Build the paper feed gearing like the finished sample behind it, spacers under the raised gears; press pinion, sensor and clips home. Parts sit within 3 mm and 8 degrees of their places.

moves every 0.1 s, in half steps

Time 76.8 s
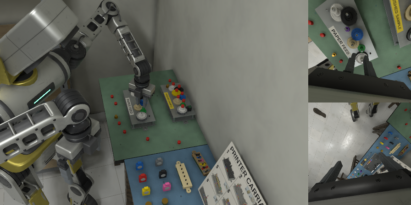C544 R460676367500600500546500589110e401632329 L494759511500600500590500457024e452667556

L491500610
L491502610
L494500609
L491500610e461488504
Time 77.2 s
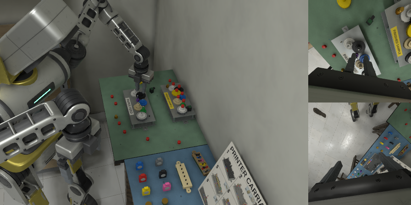C544 R461675367500600500546500589110e401632329 L493759535500600500590500457024e441659557

L491502610
L492506609500500500500
L492512609
L494522605
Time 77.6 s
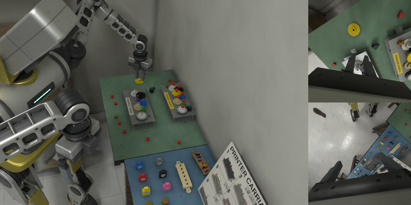C544 R461675367500600500546500589110e401632329 L490761559500600500591500458024e436659558

L493536596
L494548570
L499550541
L501532518
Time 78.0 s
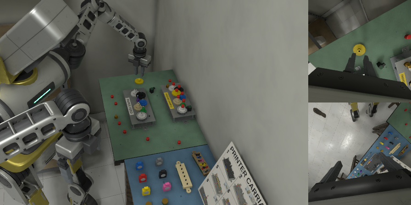C544 R461675367500600500546500589110e401632329 L489770575500600500591500458024e440665559

hold
hold
hold
hold
hold
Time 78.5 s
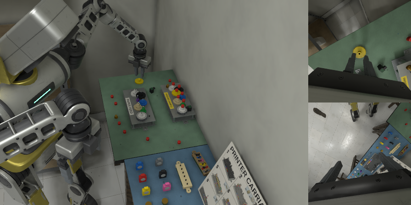C544 R461675367500600500546500589110e401632329 L489772575500600500591500458024e441666558

L500520500
L500540500
L501538498
L500524500
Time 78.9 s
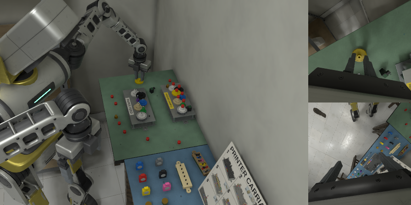C544 R461675367500600500546500589110e401632329 L489778575500600500591500458024e445668558

L498514499
L500508500
L500504500
hold
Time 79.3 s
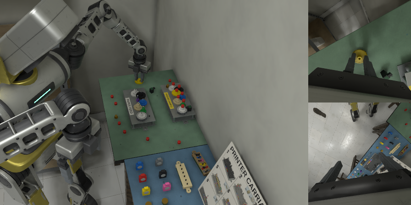C544 R461675367500600500546500589110e401632329 L489780575500600500591500458024e446669558

hold
L500500500500500500485
hold
hold
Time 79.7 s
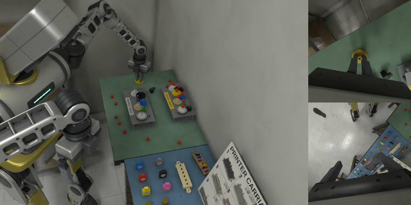C544 R461675367500600500546500589110e401632329 L489780575500600500591500457013e446669558

hold
hold
L500500500500500500495
L500500500500500500504
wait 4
L501468498500502500500
L501434494500506500500
L497416477500508500500
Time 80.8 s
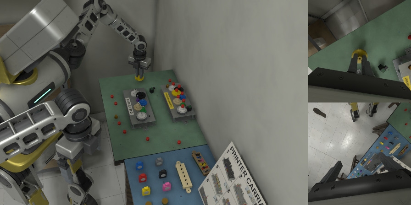C544 R461675367500600500546500589110e401632329 L489771574500600500589500455013e442666558

L499416453500508500500
L499432429499508502500
L500454410499508502500e475476497
L500476399500508500500e490486498
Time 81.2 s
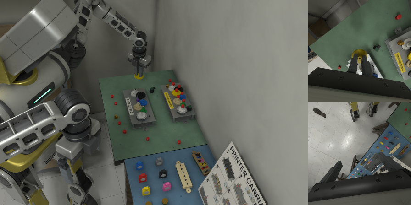C544 R461676367500600500546500589110e401632329 L489757558500600501586500450013e433658558

L500490394498508499500
L498500394497510501500
L499504396499510502500
L499510411500506500500
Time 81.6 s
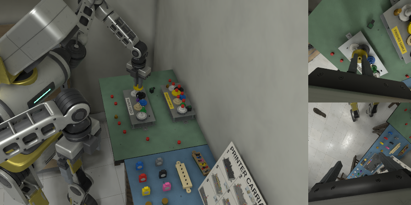C544 R461675367500600500546500589110e401632329 L489757535500600501583500444013e437657557

L500512434500504500500
L501508465
hold
L498500499498500499500
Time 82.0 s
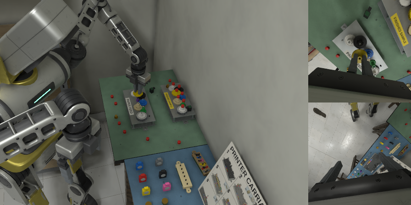C544 R461675367500600500546500589110e401632329 L489759529500600500582500443013e441659557

hold
hold
L500512500
L500524500
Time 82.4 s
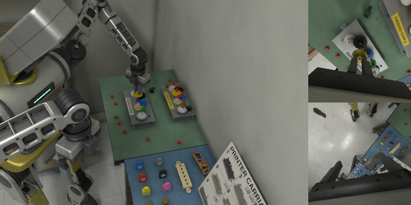C544 R460675367500600500546500589110e401632329 L489760529500600500582500443013e441659557

L500536500
L500542500
L500532500
L500516500500500500511
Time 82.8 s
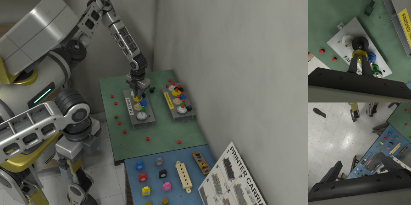C544 R461675367500600500546500589110e401632329 L489768529500600500582500443013e446662557

hold
hold
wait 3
L497470497499504502500e479492503
L489442491499508502500e461482504
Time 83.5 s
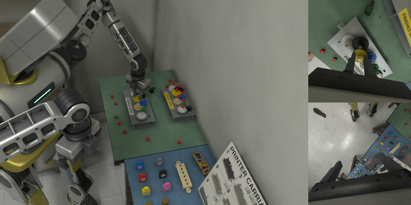C544 R461676367500600500546500589110e401632329 L489766528500600500581500442024e445661557

L464452468497518503500e463480503
L439478446493530506500e478484501
L428496436491536509500e491490500
L427506438491536509500
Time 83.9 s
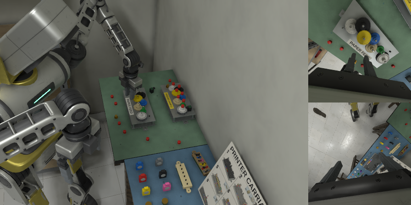C544 R461675367500600500546500589110e401632329 L478759518496600496568500427024e439658557

L430522441494534508500
L437540445494534508500
L458552463494532508500
L478554481497524507500
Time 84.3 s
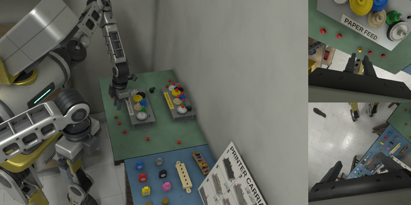C544 R461675367500600500546500589110e401632329 L465767507488599494547500412024e447662556

L490536493497514505500
hold
hold
hold
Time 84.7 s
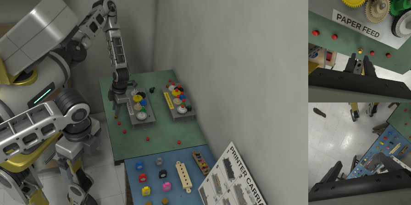C544 R460675367500600500546500589110e401632329 L464771506485599493542500409024e452665556

L502520501
L502538501
L500536500
L500524500
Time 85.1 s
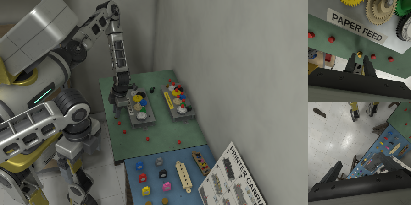C544 R461675367500600500546500589110e401632329 L464777506485599493542500409024e456668555

L501514498
L500506500
L500502500
hold
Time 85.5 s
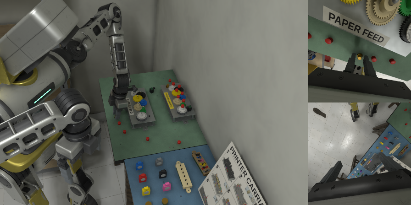C544 R461675367500600500546500589110e401632329 L464779506485599493542500409024e457670554

L500500500500500500476
hold
hold
hold
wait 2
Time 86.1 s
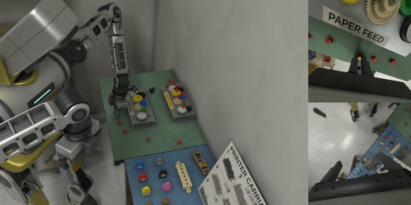C544 R461675367500600500546500589110e401632329 L464779506485599493542500409011e457670554

L500472500500492500500
L501440503500484500500e452464513
L506422516501478498500
L512418532500476500500
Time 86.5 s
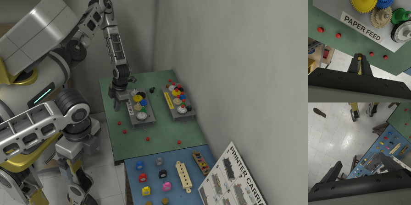C544 R460675367500600500546500589110e401632329 L465766509487599492553500415011e448662557

L520430551500474500500
L528448568500474500500e430458499
L532470583500474500500e446476497
L536488589500474500500e465490499
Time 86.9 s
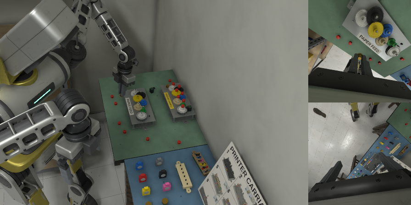C544 R460675367500600500546500589110e401633329 L471756524489599489569500427011e433653557

L537498592500474500500
L534504588500474500500
L528508572500478500500
L521512554502484501500
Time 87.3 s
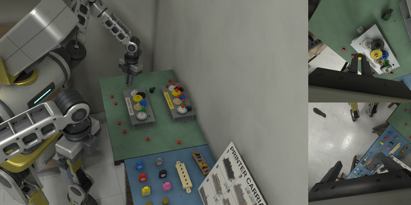C544 R461675367500600500546500589110e401633329 L478757541491599487581500441011e430653557

L513508528
hold
L500500500
hold
L500506500
